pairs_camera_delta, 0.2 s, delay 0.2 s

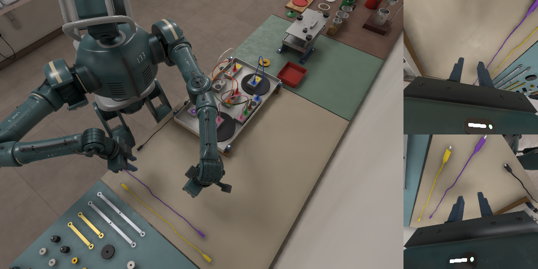R -254 108 886, 31 43 85, -22 -83 51, 32. L -32 173 845, -25 34 90, -57 70 -43, 32. Base. Camera 924, 0 -52 -86

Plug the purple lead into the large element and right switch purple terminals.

R: position x=+1 y=+0 z=+0 rotation rx=+0.0 ry=-0.1 rz=+0.0 | L: position x=+1 y=+0 z=+0 rotation rx=+0.0 ry=-0.1 rz=+0.0 | base forward=+0 left=-5 turn_left=-0.5
